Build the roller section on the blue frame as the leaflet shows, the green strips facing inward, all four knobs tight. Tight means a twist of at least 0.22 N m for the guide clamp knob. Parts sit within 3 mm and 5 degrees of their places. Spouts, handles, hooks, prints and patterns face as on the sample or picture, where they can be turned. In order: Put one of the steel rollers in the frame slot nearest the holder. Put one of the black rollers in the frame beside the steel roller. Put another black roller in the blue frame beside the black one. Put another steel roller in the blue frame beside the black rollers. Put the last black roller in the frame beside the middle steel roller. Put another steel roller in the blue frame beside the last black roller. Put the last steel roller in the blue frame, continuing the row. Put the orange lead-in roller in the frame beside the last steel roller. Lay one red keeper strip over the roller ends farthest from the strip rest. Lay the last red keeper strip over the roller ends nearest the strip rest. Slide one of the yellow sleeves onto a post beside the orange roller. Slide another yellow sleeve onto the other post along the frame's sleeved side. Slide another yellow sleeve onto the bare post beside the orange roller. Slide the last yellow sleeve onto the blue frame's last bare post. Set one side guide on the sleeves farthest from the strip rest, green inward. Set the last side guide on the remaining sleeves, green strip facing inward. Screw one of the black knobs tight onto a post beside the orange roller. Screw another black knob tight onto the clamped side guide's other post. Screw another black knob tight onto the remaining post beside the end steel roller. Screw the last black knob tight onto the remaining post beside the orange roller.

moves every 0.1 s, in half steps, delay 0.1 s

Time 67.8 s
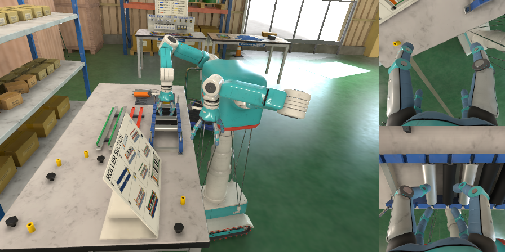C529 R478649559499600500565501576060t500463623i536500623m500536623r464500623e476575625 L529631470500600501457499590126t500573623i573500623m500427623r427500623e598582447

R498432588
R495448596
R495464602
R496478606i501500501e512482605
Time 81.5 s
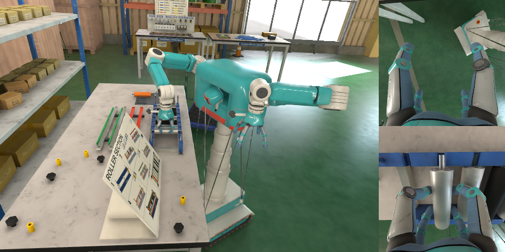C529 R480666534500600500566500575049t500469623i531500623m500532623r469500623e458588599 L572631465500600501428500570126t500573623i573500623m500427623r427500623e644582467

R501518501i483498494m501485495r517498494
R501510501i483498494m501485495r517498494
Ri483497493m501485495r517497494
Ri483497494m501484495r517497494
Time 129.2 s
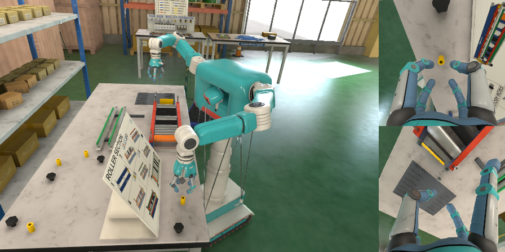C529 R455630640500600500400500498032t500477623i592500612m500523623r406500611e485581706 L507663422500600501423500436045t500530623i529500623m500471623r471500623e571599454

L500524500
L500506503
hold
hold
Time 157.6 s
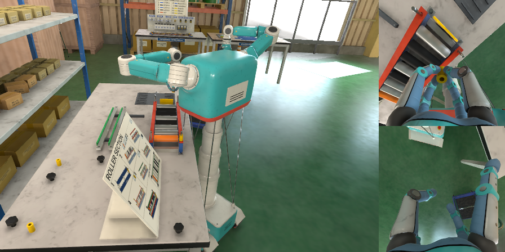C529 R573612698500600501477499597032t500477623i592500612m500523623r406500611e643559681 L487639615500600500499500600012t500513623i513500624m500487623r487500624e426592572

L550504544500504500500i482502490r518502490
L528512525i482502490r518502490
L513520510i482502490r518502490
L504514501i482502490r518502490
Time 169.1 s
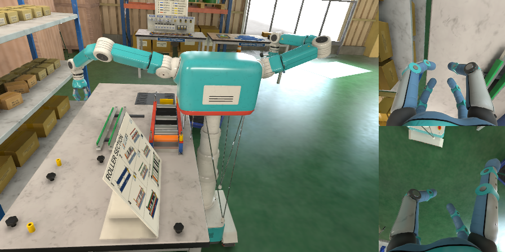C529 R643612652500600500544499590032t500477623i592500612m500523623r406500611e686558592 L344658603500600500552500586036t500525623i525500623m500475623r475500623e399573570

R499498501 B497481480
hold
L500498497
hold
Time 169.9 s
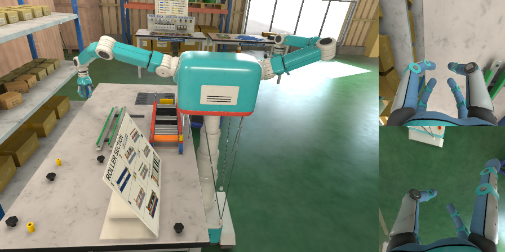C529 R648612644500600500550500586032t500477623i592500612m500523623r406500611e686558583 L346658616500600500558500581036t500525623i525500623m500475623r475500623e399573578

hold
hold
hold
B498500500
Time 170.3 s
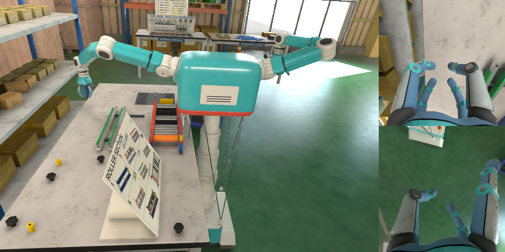C529 R648612644500600500551500586032t500477623i592500612m500523623r406500611e686559583 L346658616500600500558500581036t500525623i525500623m500475623r475500623e399573578

B492500499
B482500500
B471500499
B460501489
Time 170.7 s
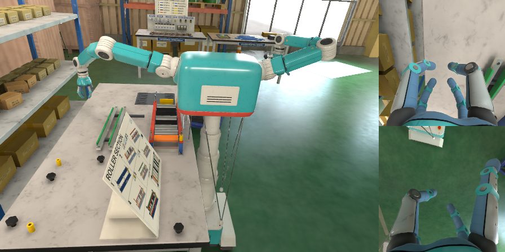C529 R648613642500600500550500587032t500477623i592500612m500523623r406500611e687559580 L346658611500600500557500582036t500525623i525500623m500475623r475500623e399573573

B451502487
B444502486
B438502487
B434502487
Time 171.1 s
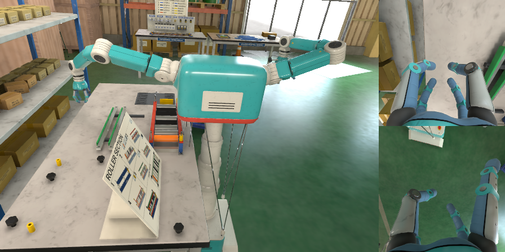C529 R649612624500600500551500586032t500477623i592500612m500523623r406500611e687558558 L347658596500600500558500581036t500525623i525500623m500475623r475500623e400573554

B432502487
B433502488
B436502489
B441502490
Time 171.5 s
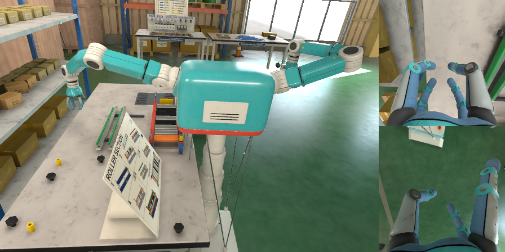C529 R651612589500600500553500585032t500477623i592500612m500523623r406500611e688558527 L349658568500600500560500580036t500525623i525500623m500475623r475500623e400573529

B448502491
B456502493
B466502495
B477502498
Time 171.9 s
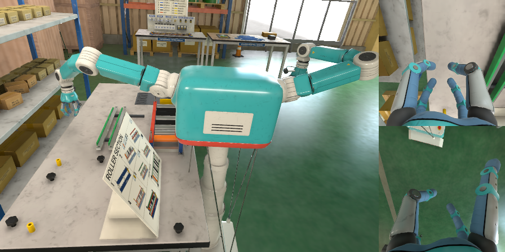C529 R653612563500600501555499584032t500477623i592500612m500523623r406500611e689559501 L350658550500600501562499579036t500525623i525500623m500475623r475500623e401573510

B488502501
hold
hold
hold
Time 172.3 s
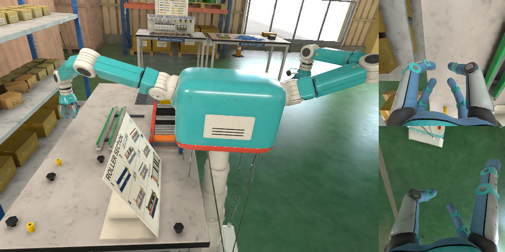C529 R654612557500600500555500583032t500477623i592500612m500523623r406500611e689558493 L351658546500600500563500578036t500525623i525500623m500475623r475500623e401573505

hold
B500500501
B500500507
B500500518
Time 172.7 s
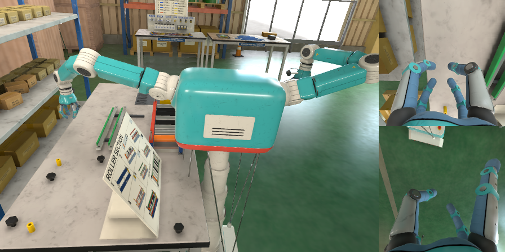C529 R654612557500600500555500583032t500477623i592500612m500523623r406500611e689559493 L351658546500600500562500578036t500525623i525500623m500475623r475500623e401573504

B499500530
R499498499 L499498496 B499501540
L499498496 B499502551
B498502561
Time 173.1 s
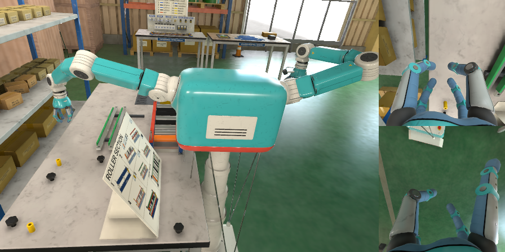C529 R649612564500600500549499587032t500477623i592500612m500523623r406500611e689559503 L348658531500600500557500582036t500525623i525500623m500475623r475500623e401573494

R499498501 B498503568
L501496496 B498504574
L500498497 B498506579
B497506583
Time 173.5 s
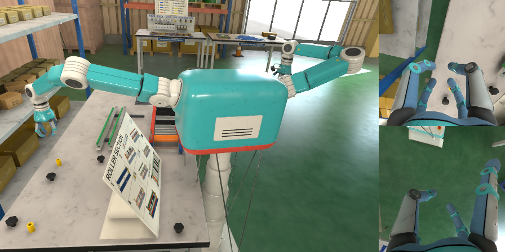C529 R635612581500600500532500595032t500477623i592500612m500523623r406500611e685559529 L345657493500600500541500591036t500525623i525500623m500475623r475500623e404573466

R500498500 B497508584
B498510583
B498511582
B498512579
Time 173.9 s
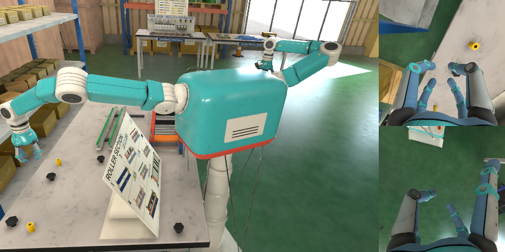C529 R614612598500600500510500599032t500477623i592500612m500523623r406500611e674559558 L351657446500600500519500598036t500525623i525500623m500475623r475500623e414573434

B499513573
B500515567
B502516557
R499498499 L497500503 B502516546
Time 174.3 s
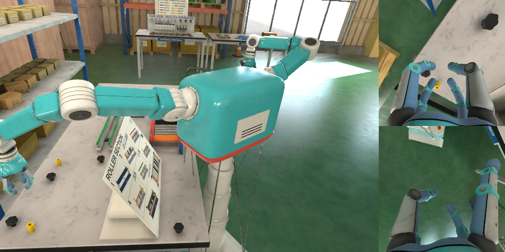C529 R592612608500600500490500600032t500477623i592500612m500523623r406500611e659559582 L365657407500600500499500600036t500525623i525500623m500475623r475500623e430573408

B502517532
L499496504 B501518519
B501519509
R501496499 L499500501
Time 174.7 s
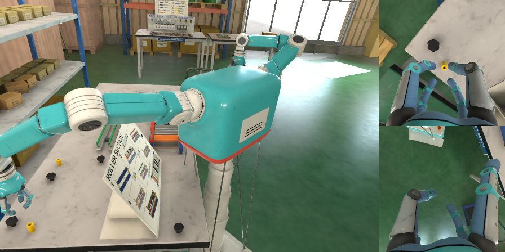C529 R580612612500600500480500598032t500477623i592500612m500523623r406500611e649559593 L374657389500600500489500599036t500525623i525500623m500475623r475500623e439573396

hold
hold
L500498500
L499498501
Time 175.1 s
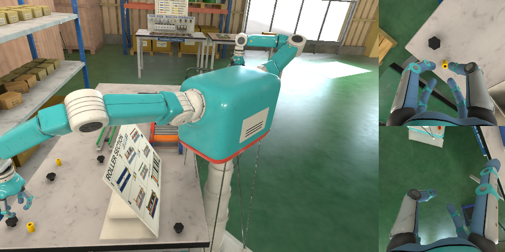C529 R579612612500600501479500598032t500477623i592500612m500523623r406500611e649559593 L375658388500600500488500599036t500525623i525500623m500475623r475500623e439573396

hold
hold
L508500491500506500500t500504500i504500500m500496500r496500500 B500500500
L515506484500512500500t500505500i505500500m500495500r495500500
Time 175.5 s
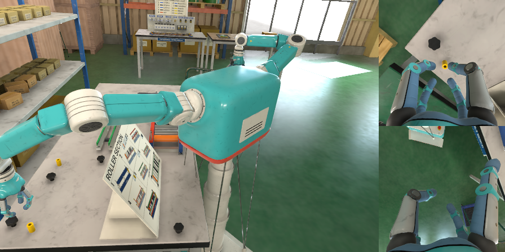C529 R579612613500600500479500598032t500477623i592500612m500523623r406500611e649559593 L375658389500600500488500599036t500525623i525500623m500475623r475500623e439573396

L518522484500516500500
L513538490500516500500
L506542494500514500500
L500532497500510500500
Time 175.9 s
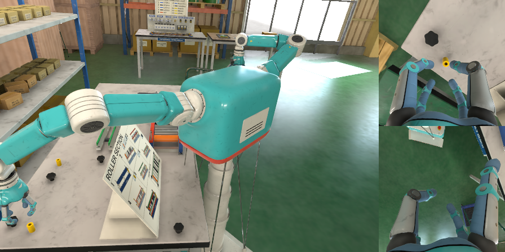C529 R579612612500600500479500598032t500477623i592500612m500523623r406500611e649559593 L378662386500600500498500600045t500529623i529500623m500471623r471500623e440574395

L501516499
hold
hold
hold
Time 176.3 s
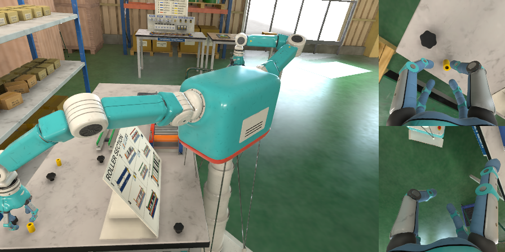C529 R579612613500600500479500598032t500477623i592500612m500523623r406500611e649559593 L378667386500600500503500600046t500529623i530500623m500470623r470500623e438576396

L508512503
L516528504
L517536503
L513536501
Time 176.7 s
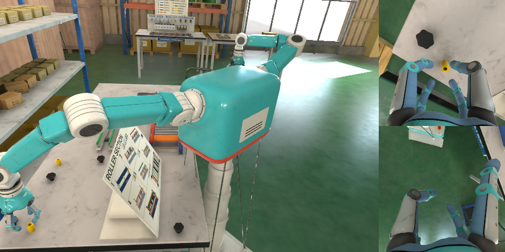C529 R579612613500600500479500598032t500477623i592500612m500523623r406500611e649559593 L379670386500600500503500600046t500529623i530500623m500470623r470500623e438577396

L507534501
L501528501
L500516500
L500504500
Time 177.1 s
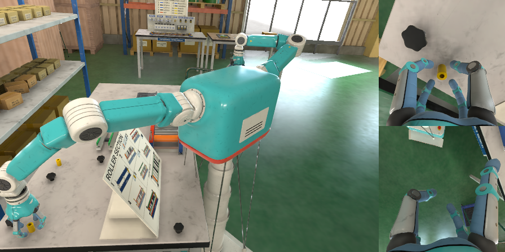C529 R579612613500600500479500598032t500477623i592500612m500523623r406500611e649559593 L381678387500600500503500600046t500529623i530500623m500470623r470500623e437580396

hold
Lt500496500i496500500m500504500r505500500
Li495500500
Lt500496500m500504500r505500500
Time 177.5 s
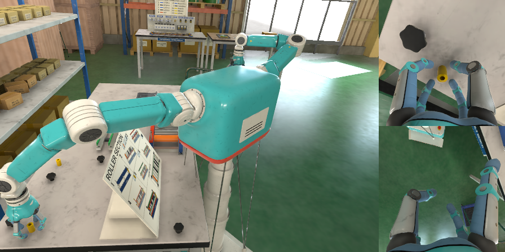C529 R579612613500600500479500598032t500477623i592500612m500523623r406500611e649559593 L381679387500600500503500600044t500529623i529500623m500471623r471500623e437581396

Lt500496500i495500500m500504500r505500500
Lt500496500i495500500m500504500r505500500
Lt500496500i495500500m500504500r505500500
Lt500496500i495500500m500505500r506500500
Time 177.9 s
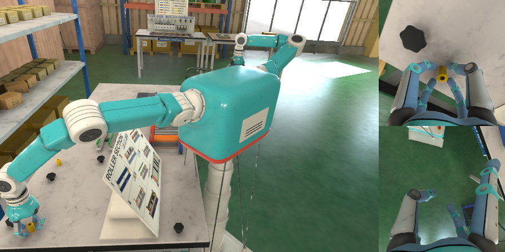C529 R579612613500600500479500598032t500477623i592500612m500523623r406500611e649559593 L381679387500600500503500600034t500523623i523500623m500476623r477500623e437581396

Lt500496500i495500500r506500500
Lt500496500i495500500m500505500r506500500
Lt500496500i495500500m500505500r506500500
Lt500496500i495500500m500505500r506500500
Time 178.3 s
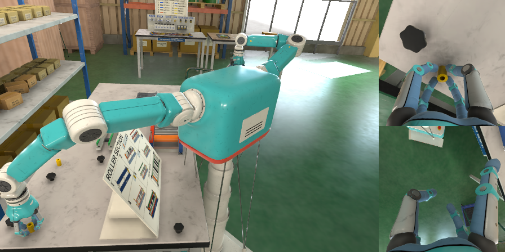C529 R579612613500600500479500598032t500477623i592500612m500523623r406500611e649559593 L381679387500600500503500600025t500519623i518500623m500480623r483500624e437581396

Lt500496500i495500500m500505500r506500499
Lt500496500i499500500m500505500r501500499
Lt500501500m500505500
Lt500501500m500505500
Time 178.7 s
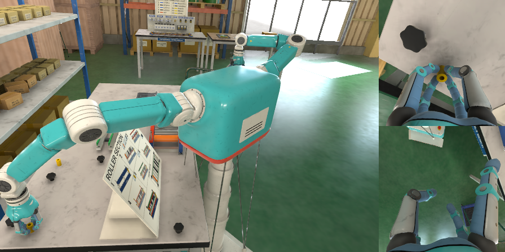C529 R579612613500600500479500598032t500477623i592500612m500523623r406500611e649559593 L381678387500600500503500600016t500515623i515500624m500485623r487500624e437581396

Lt500495498i491500497m500505497r509500497
Lt500490495i486500493m500510494r514500493
Lt500486493i481500490m500515491r519500490
Lm500515491
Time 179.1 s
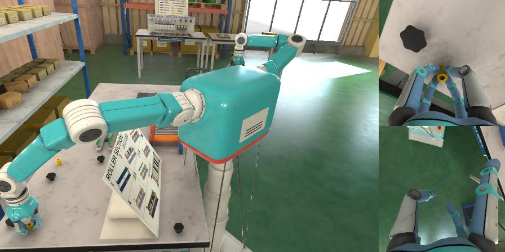C529 R579612613500600500479500598032t500477623i592500612m500523623r406500611e649559593 L381678387500600500503500600013t500515623i514500624m500488623r487500623e437581396

Lt500488494
hold
hold
L500470500
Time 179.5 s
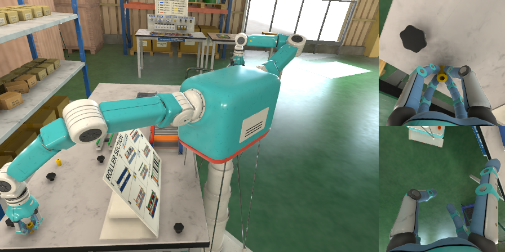C529 R579612613500600500479500598032t500477623i592500612m500523623r406500611e649559593 L381679387500600500503500600012t500514623i514500623m500488622r488500623e437581396

L501438501
L503412508
L509404523
L514420554
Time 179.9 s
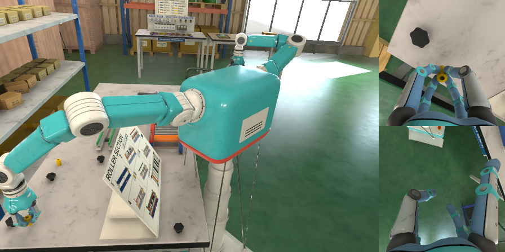C529 R579612613500600500479500598032t500477623i592500612m500523623r406500611e649559593 L381670387500600500503500600012t500514623i514500623m500488622r488500623e440574395

L523446582500498500500
L527468597i482501490r517501491
L529478602500498500500i482501490r517501491
L529484605i482501490r517501491
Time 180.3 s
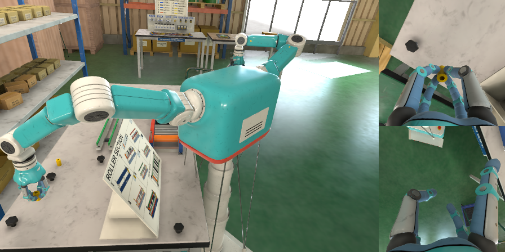C529 R579612613500600501479500598032t500477623i592500612m500523623r406500611e649559593 L385656400500600500502500600012t500514623i514500623m500488622r488500623e446563394

L530486606500498500500i482501491r517501491
L530486606i482501490r517501490
L529484605501498499500i483502490m500514492r517502490
L529484605i483502490r517502490
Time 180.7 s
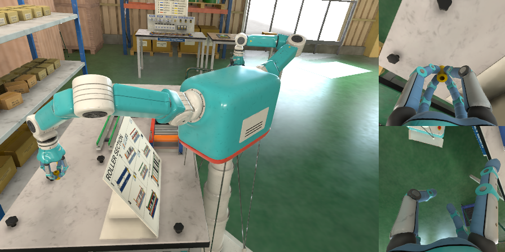C529 R579612613500600500479500598032t500477623i592500612m500523623r406500611e649559593 L392653426500600499501501600012t500514623i514500623m500488622r488500623e445562394

L529484605500498500500i483502490r517502491
L530484606500498500500i483502491r517502491
L532484604i483502491r517502491
L530486603501498499500i483502491r517502491
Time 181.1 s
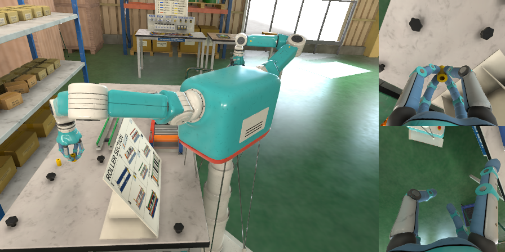C529 R579612613500600501479500598032t500477623i592500612m500523623r406500611e649559593 L398650448500600500500500600012t500514623i514500623m500488622r488500623e440568397

L530486603i483502491r517502491e455544543
L529484605500498500500i483502490r517502490
L530484606500498500500i483502490r517502490
L533486603i483502491r517502491
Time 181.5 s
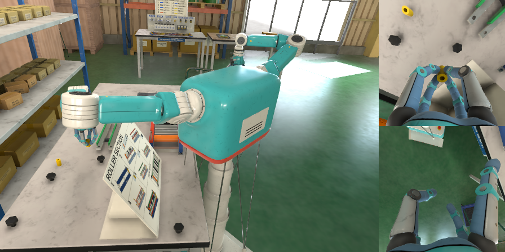C529 R579612613500600501479500598032t500477623i592500612m500523623r406500611e649559593 L404647471500600500499500600012t500514623i514500623m500488622r488500623e431578406

L534484602501498501500i483502491r517502491
L543484599501498501500i483502491r517502491
L553484594500498500500i483502491r517502491
L565484585500498500500i483503491r517503490
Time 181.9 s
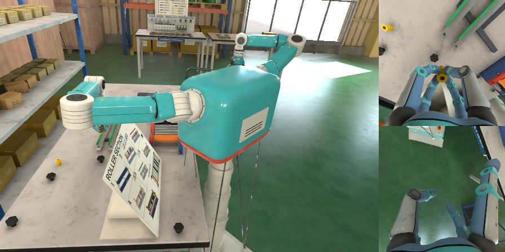C529 R579612613500600501479500598032t500477623i592500612m500523623r406500611e649559593 L411644493500600500497500600012t500514623i514500623m500488622r488500623e422587422

L578484572500498500500i483503491r517503490
L591484550i483503491r517503490
L602486531501498499500i483503491r517503491e495502551
L608490508i483503491r517503491
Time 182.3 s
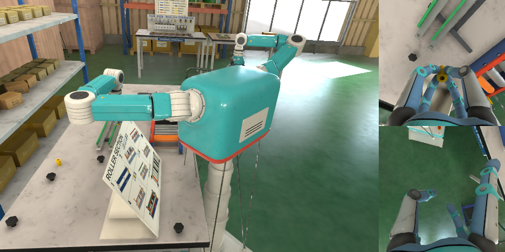C529 R579612613500600500479500598032t500477623i592500612m500523623r406500611e649559593 L427641509499600500496500600012t500514623i514500623m500488622r488500623e418591437

L609492492500498500500i483503491r517503491
L609492484500498500500i483503491r517503490
L602490483i483503491r517503490
L585494485i483503491r517503490
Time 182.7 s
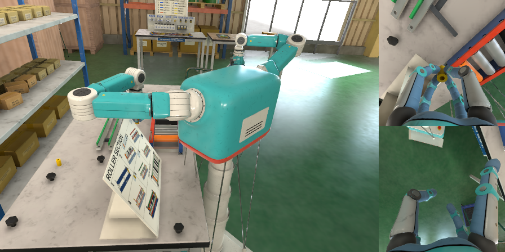C529 R579612613500600500479500598032t500477623i592500612m500523623r406500611e649558593 L450640509499600500495500600012t500514623i514500623m500488622r488500623e417591445

L565500488499498499500i483503490r517503490
L538512493i483503490r517503490
L518520496i483503490r517503490
L506514497i483503491r517503491
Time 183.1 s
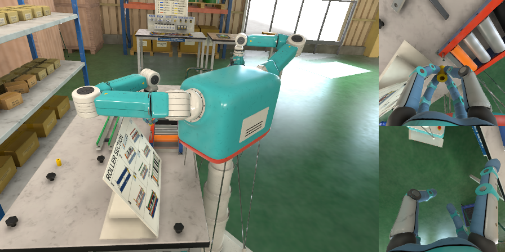C529 R579612613500600500479500598032t500477623i592500612m500523623r406500611e649558593 L464640506500600500494500600012t500514623i514500623m500488622r488500623e417593452

L501504499i483503491r517503491
Li483503491r517503491
Li483503491r517503490
L499500501i483503491r517503490
L493510507i483503491r517503490
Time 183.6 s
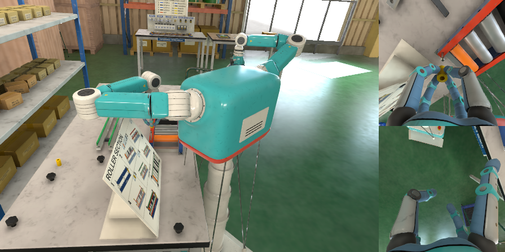C529 R579612613500600500479500598032t500477623i592500612m500523623r406500611e649558593 L465643506500600500494500600012t500514623i514500623m500488622r488500623e418595453

L487520513i483503491r517503491
L490522510i483503491m500513493r517503491
L496520504i483503491r517503491
L501514501t500488493i483503491r517503490
